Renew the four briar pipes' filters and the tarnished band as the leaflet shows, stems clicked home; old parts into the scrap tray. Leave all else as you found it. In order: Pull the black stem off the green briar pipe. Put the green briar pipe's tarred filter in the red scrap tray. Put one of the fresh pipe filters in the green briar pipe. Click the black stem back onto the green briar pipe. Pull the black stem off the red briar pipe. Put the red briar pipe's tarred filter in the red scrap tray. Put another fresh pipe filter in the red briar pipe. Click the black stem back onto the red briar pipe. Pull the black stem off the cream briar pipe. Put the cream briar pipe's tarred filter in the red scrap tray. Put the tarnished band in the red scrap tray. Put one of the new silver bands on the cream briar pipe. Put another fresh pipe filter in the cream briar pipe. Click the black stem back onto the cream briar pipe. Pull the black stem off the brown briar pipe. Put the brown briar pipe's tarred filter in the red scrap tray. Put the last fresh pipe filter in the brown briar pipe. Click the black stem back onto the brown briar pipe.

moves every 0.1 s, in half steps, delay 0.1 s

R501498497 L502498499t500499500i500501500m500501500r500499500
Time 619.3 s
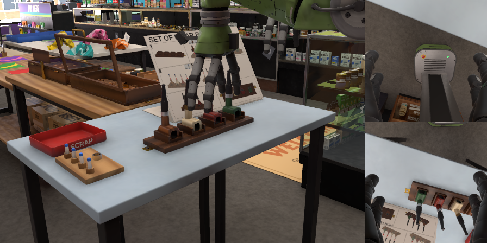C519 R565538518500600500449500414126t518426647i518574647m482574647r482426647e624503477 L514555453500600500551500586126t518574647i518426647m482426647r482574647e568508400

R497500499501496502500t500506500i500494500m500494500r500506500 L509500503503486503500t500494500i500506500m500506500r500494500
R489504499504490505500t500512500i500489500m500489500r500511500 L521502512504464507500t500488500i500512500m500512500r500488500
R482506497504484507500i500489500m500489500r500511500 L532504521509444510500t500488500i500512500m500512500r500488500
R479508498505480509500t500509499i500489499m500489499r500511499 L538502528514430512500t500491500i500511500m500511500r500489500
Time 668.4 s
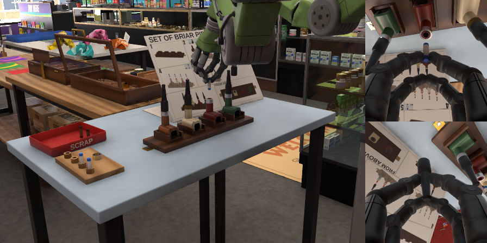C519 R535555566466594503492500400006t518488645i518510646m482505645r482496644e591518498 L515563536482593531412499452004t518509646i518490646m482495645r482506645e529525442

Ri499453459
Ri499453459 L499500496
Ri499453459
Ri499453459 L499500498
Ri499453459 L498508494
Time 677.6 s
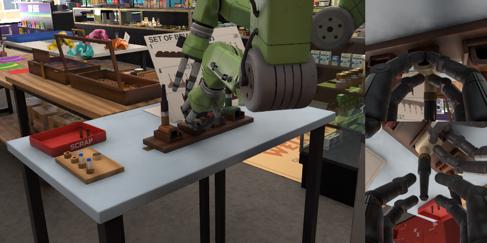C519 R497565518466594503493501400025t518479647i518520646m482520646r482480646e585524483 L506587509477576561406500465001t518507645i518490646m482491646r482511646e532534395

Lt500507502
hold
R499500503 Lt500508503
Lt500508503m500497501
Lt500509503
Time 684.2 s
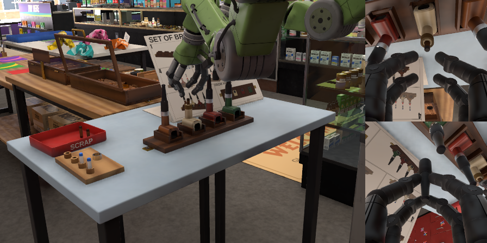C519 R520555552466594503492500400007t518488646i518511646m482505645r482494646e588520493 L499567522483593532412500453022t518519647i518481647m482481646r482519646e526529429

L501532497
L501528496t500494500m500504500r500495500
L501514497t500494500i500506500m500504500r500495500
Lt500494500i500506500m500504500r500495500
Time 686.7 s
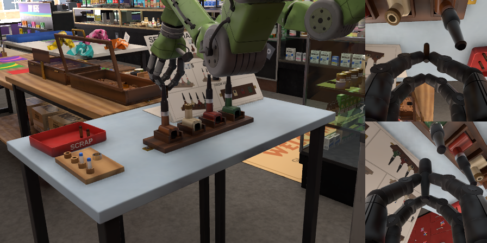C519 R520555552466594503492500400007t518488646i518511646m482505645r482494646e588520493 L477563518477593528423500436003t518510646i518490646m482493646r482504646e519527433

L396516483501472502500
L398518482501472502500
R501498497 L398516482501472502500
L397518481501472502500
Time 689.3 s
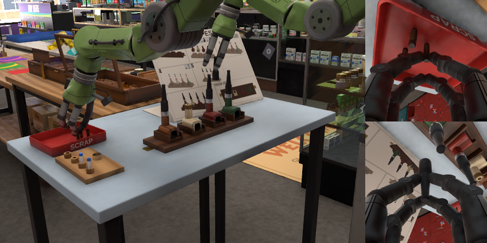C519 R519555551466594503492500400007t518488646i518511646m482505645r482494646e588520493 L418589509465593512466500406006t518511647i518490647m482493647r482505647e493517447

Ri499477489 L513474500500502500500t500501499i500498499m500498499r500502499
Ri499477488 L526450502500508500500t500502499i500497499m500498499r500503499
Ri499477488 L548430506500514500500t500508500i500492500m500490500r500513500
Ri499477488 L570424509500520500500t500514501i500486501m500485501r500518501
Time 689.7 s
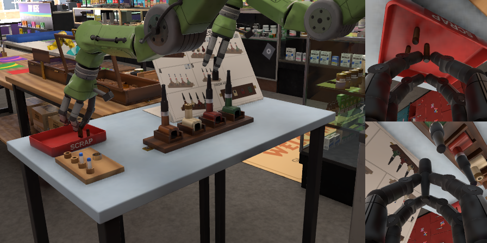C519 R519555552466594503492500400007t518488646i518511646m482505645r482494646e588520493 L422583510465593514463500407010t518513646i518487646m482490646r482508646e498520444

Ri499477488 L583422511500524500500t500512501i500488501m500485501r500516501
Ri499477488 L586424512499526498500t500506500r500510500
Ri499477488 L586426514499526498500t500502500
Ri499477488 L589428516497526499500r500502500
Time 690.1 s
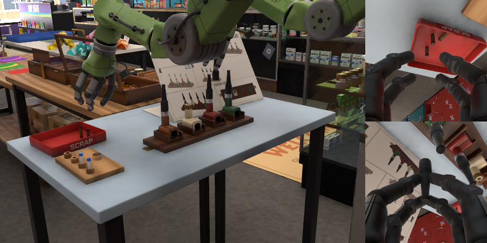C519 R520555551466594503492500400007t518488646i518511646m482505645r482494646e588520493 L438567512468593520448500415035t518526647i518474647m482475647r482524647e506523440

Ri499477488 L595438514497526499500
Ri498477488 L601448514499528498500
Ri498477488 L608468516499528498500
Ri498477488 L612484516497528499500
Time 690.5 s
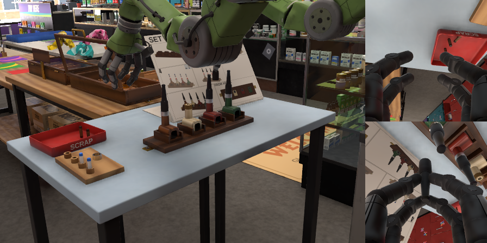C519 R519555552466594503492500400007t518488646i518511646m482505645r482494646e588520493 L458555516472593525433500426036t518526647i518474647m482474647r482526647e514524437

Ri498477488 L614504516497528497500
Ri498477488 L612516515499528498500
Ri498477488 L607528514499526498500
Ri498477488 L599536514499524498500
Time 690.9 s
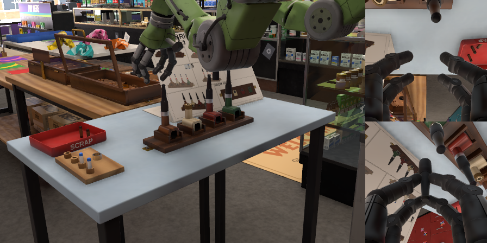C519 R520555552466594503492500400007t518488646i518511646m482505645r482494646e588520493 L481557519478593529420499440036t518526647i518474647m482474647r482526647e521526433

Ri498477488 L583544511499520498500
Ri498477488 L566550508501516497500
Ri498477488 L541550504501510497500
Ri498477488 L521542500
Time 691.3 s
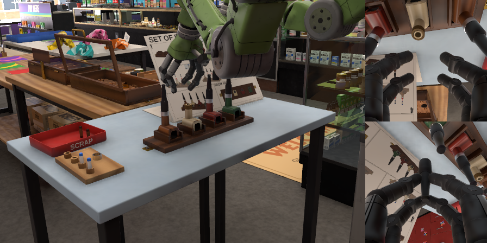C519 R520555552466594503492500400007t518488646i518511646m482505645r482494646e588520493 L497566522482593531413500451036t518526647i518474647m482474647r482526647e525529430

Ri498477488 L508524498
Ri498477488
Ri498477488
Ri498477488
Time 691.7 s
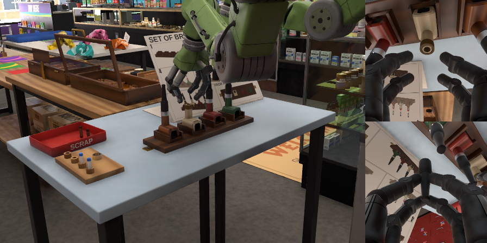C519 R520555552466594503492500400007t518488646i518511646m482505645r482494646e588520493 L499571522483593531412500452036t518526647i518474647m482474647r482526647e526530428

Ri498477488 L499502498t500497500i500503500m500503500r500497500
Ri498477488 L499516498t500491500i500509500m500509500r500491500
Ri498477488 L501530497t500488500i500513500m500512500r500488500
Ri498477488 L501526496t500497499i500505499m500504499r500496499
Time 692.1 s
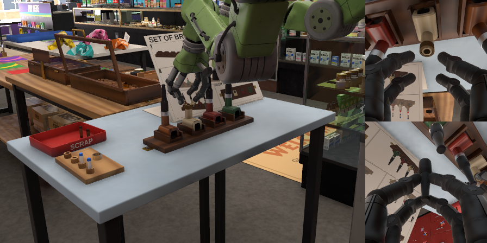C519 R520555552466594503492500400007t518488646i518511646m482505645r482494646e588520493 L499574522483594531412500452022t518519647i518480647m482481647r482519647e526530428

Ri498477488 L501514497501502502500t500493498i500510497m500510497r500490497
Ri498477488 Lt500490496i500515494m500514494r500486494
Ri498477488 L501502497t500488496i500516494m500516494r500484494
Ri498477488 Lt500488496i500516494
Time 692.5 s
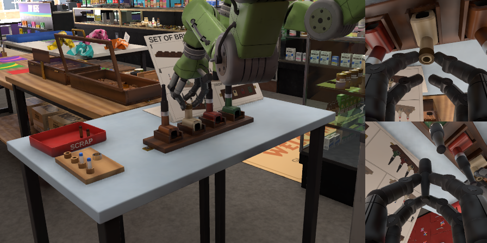C519 R520555552466594503492500400007t518488646i518511646m482505645r482494646e588520493 L499576521483593532412500452017t518517646i518484646m482493642r482506642e526530427

Ri498477488 Lm500506498r500494498
Ri498477488
Ri498477488
Ri498477488 L501494497
Ri498477488 L501488497
Ri498477488 L499478498
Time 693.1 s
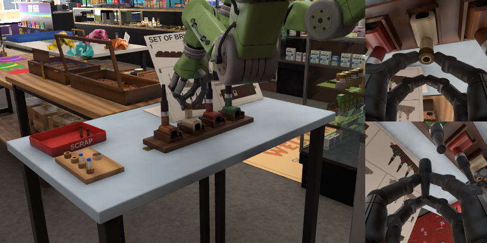C519 R520555552466594503492500400007t518488646i518511646m482505645r482494646e588520493 L499575521483593531412500452016t518516646i518484646m482494643r482506643e526530427

Ri498477488 L500472500
Ri498477488 L500466500
Ri498477488 L501466497
Ri498477488 L501476497
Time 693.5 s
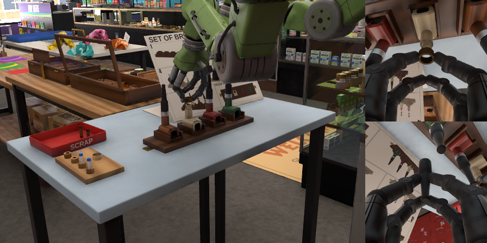C519 R520555552466594503492500400007t518488646i518511646m482505645r482494646e588520493 L499569521483593532412500452016t518516646i518484646m482494643r482506643e526529428

Ri498477488
Ri498477488
Ri498477488
Ri498477488 L497496499500498500500
Ri498477488 L484480495500494500500
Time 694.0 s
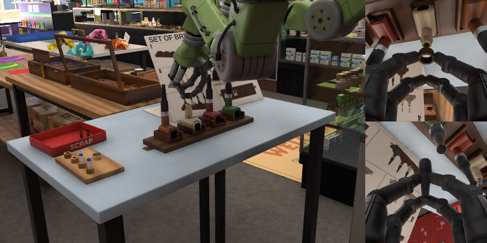C519 R520555552466594503492500400007t518488646i518511646m482505645r482494646e588520493 L499568521483593531412500452016t518516646i518484646m482494643r482506643e526529429

Rt501516492i498477488 L466462492500490500500
Ri498477488 L438454489500482500500
Ri498477488 L413458484500474500500
Ri498477488 L399464480500470500500
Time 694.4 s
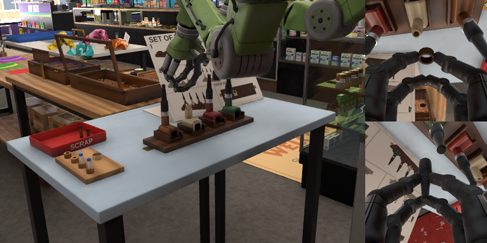C519 R520555552466594503492500400007t519488646i518511646m482505645r482494646e588520493 L489561520480593530417500444016t518516646i518484646m482494643r482506643e522527432

Ri498477488 L395470479500470500500
Ri498477488 L393480480501468502500
Ri498477488 L395490479501466502500
Ri498477488 L397506479499466503500
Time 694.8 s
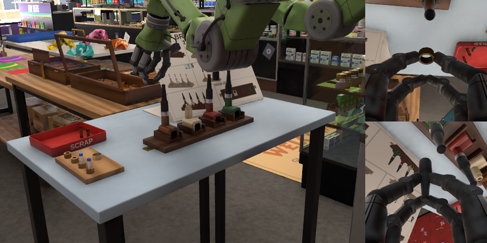C519 R519555552466594503492500400007t519488646i518511646m482505645r482494646e588520493 L467556516474593525432500427016t518516646i518484646m482494643r482506643e515524437

Ri498477488 L398522478501466502500
Ri498477488 L403540479501466502500
Ri498477488 L407552479501466502500
Ri498477488 L412560482501468502500
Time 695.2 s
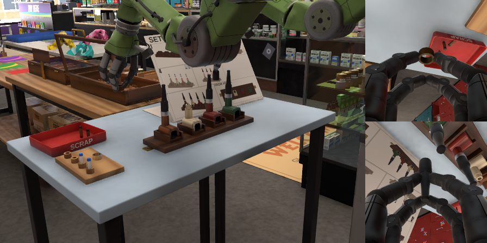C519 R520555552466594503492500400007t519488646i518511646m482505645r482494646e588520493 L446562512469593518451500413016t518516646i518484646m482494643r482506643e507523440

Ri498477488 L417562483501470502500
Ri499477488 L417564483501470502500
Ri499477488 L416562481501470504500
Ri499477488 L419562482501470504500
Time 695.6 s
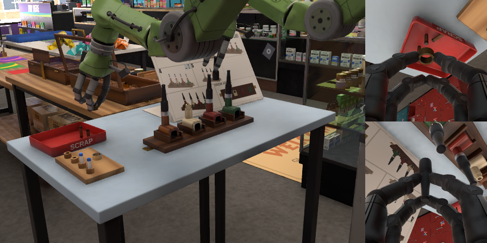C519 R519555552466594503492500400007t519488646i518511646m482505645r482494646e588520493 L427575509465593510472500404016t518516646i518484646m482494643r482506643e498519445

Ri499477488 L426560484501472502500
L441548487501478502500
L462536491503484501500
L482520495
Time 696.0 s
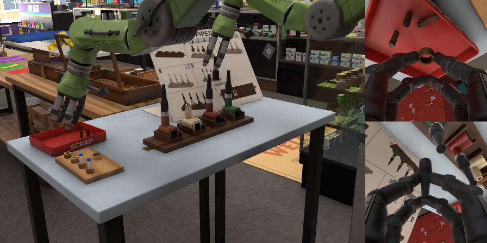C519 R519555552466594503492500400007t519488646i518511646m482505645r482494646e588520493 L412586505463593503490499401016t518516646i518484646m482494643r482506643e488512450

hold
L504498499501500502500
hold
hold
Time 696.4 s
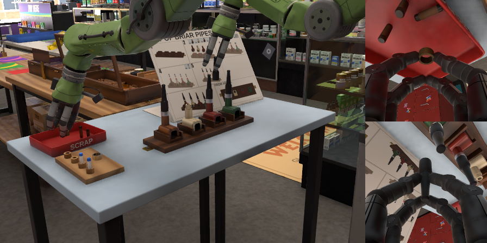C519 R519555551466594503492500400007t519488646i518511646m482505645r482494646e588520493 L411588505463593503492500400016t518516646i518484646m482494643r482506643e488511451

L502516499
L502530499
L504530499
L504518499e494496506
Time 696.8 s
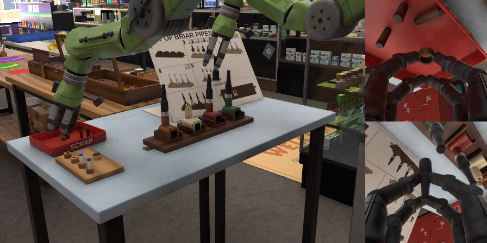C519 R519555552466594503492500400007t519488646i518511646m482505645r482494646e588520493 L411592505463593503492500400016t518516646i518484646m482494643r482506643e486509452

Re500492500 L503508497e497502503
L503500497e496500501
hold
hold
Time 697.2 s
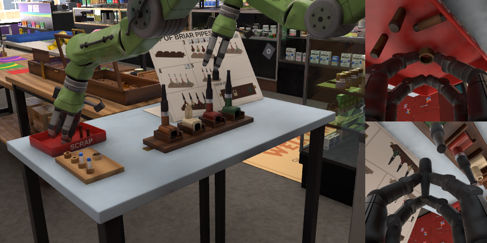C519 R519555551466594503492500400007t519488646i518511646m482505645r482494646e588519493 L411594505463593503492500400016t518516646i518484646m482494643r482506643e486510452

hold
hold
L502500499t500494498i500508498m500503499r500497499
Lt500501500i500501500m500501500r500499500
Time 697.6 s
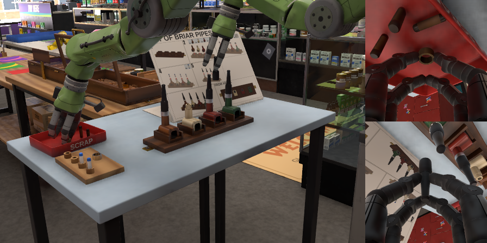C519 R519555552466594503492500400007t519488646i518511646m482505645r482494646e588519493 L411594505463593503492500400017t518516646i518483646m482494643r482506643e486510452

Li500499500m500499500r500501500
L503498497t500502500i500499500m500498500r500502500
Lt500502500i500498500m500498500r500502500
L501494497t500502500i500497500m500497500r500503500
L501474497t500505500i500493500m500490502r500511502
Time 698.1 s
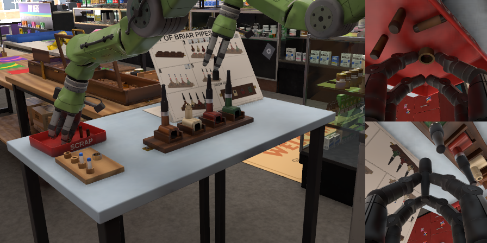C519 R519555551466594503492500400007t519488646i518511646m482505645r482494646e588519493 L411594505463593503492500400022t518520647i518481647m482491643r482509643e486510452

L503448497t500504500i500494500m500488503r500512503
L514428485500504500500i500497500m500489503r500511503
L528422470500510500500m500493502r500507502
L548448447500520500500m500496501r500504501
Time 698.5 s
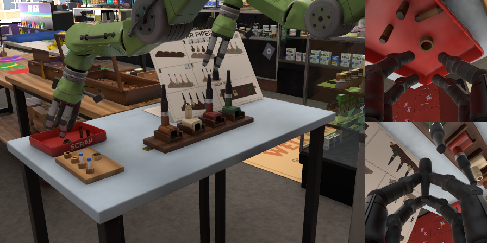C519 R519555552466594503492500400007t519488646i518511646m482505645r482494646e588519493 L412584504463593504490500400031t518523647i518476647m482480646r482520646e492517446

L563480429499528498500m500497500r500503500
L572504418497532499500
L573508420497532499500
Rt499515493i501476488 L571510420499532498500
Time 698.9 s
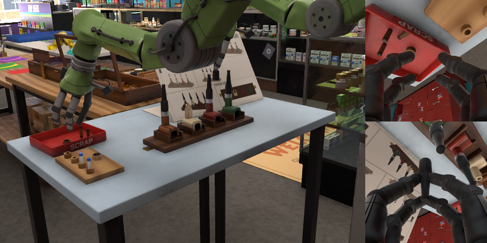C519 R520555551466594503492500400007t519488646i518511646m482505645r482494646e588519493 L425579490464593511471500404031t518524647i518476647m482477646r482523646e507528429

Ri501476488 L568510425499530498500
Ri501476488 L556512438497524499500
Ri501477488 L541510457497516499500
Ri501477488 L520506477499508498500
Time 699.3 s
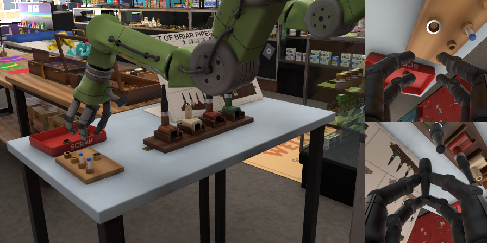C519 R520555551466594503492500400007t518488646i518511646m482505645r482494646e588519493 L438581476468593517453500412031t518524647i518476647m482477646r482523646e519533417

Ri501477488
Ri501476488
Ri501476488 L502500499
Ri501476488
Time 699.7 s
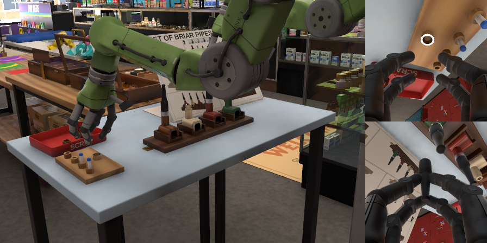C519 R519555552466594503492500400007t518488646i518511646m482505645r482494646e588519493 L439582475469593518451501413031t518524647i518476647m482477646r482523646e519533417

Ri501477488
L501508497
L503528497
L503542497498500501500
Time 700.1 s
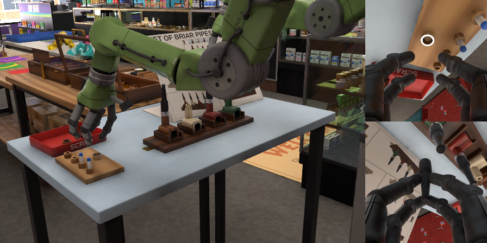C519 R520555551466594503492500400007t518488646i518511646m482505645r482494646e588519493 L439584475469593518451500413031t518524647i518476647m482477646r482523646e520533417

L503542497
L501532497
L503522497
L502512499
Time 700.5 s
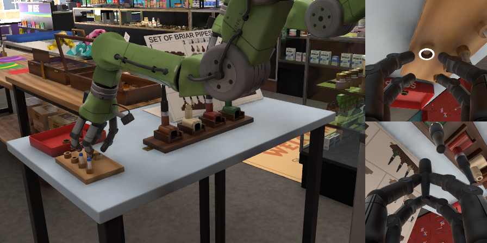C519 R519555552466594503492500400007t518488646i518511646m482505645r482494646e588519493 L439592474469593517451499413031t518524647i518476647m482477646r482523646e520534416

hold
hold
L501502497
hold
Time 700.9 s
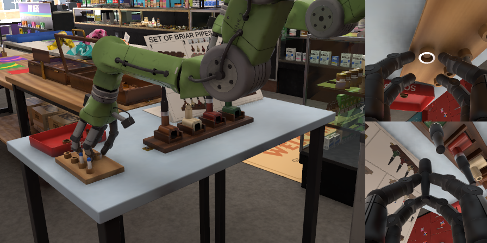C519 R520555551466594503492500400007t518488646i518511646m482505645r482494646e588519493 L440592474469593517451500413030t518524647i518477646m482477646r482523646e520534416

Lt500494500i500505500m500505500r500495500
Lt500489500i500510500m500510500r500490500
Lt500496499i500505499m500505499r500495499
Lt500492497i500513496m500512496r500488496
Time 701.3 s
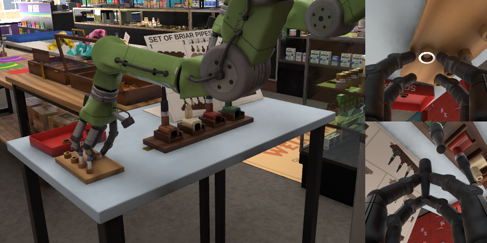C519 R520555552466594503492500400007t518488646i518511646m482505645r482494646e588519493 L440592474469593517451500413020t518517647i518481646m482482646r482518647e520534416

Lt500489495i500517493m500515493r500485493
Li500516495m500514495r500486495
Li500514495
Lm500504499r500496499
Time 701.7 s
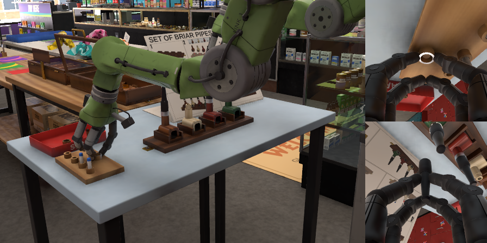C519 R519555551466594503492500400007t518488646i518511646m482505645r482494646e588519493 L439592474469593517451499413016t518517646i518484645m482494642r482506642e520534416

L502490499i500514495
L502470499
L503440501t501491497i500512496m500502499r500498499
L506416504500502500500t501495498i500507498m500497501r500503501
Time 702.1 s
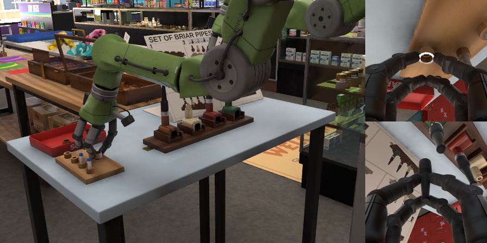C519 R519555552466594503492500400007t518488646i518511646m482505645r482494646e588519493 L440589474469593517451500413016t518516646i518484646m482494642r482506642e520533416

L516408518500506500500t500494498i500509497m500499501r500501501
L530412541500512500500t500492497i500511496m500501500r500499500
L544426559500516500500t500491497i500513496m500504499r500496499
L551436574500520500500t500490497i500514495m500505498r500495498
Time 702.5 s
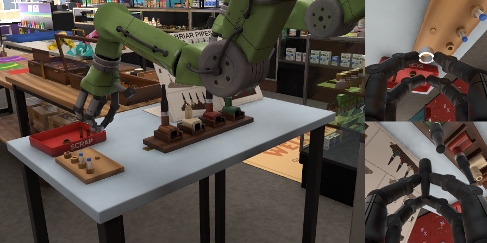C519 R519555551466594503492500400007t518488646i518511646m482505645r482494646e588519493 L444571480469593519446500416017t518516646i518483646m482493643r482507643e519531419

L556444577499520498500t500489496i500515494r500495497
L557446578499520498500t500488496i500517494m500506498r500494498
L558448576502522499500
L560448575502522499500t500490497i500514495m500504499r500497499
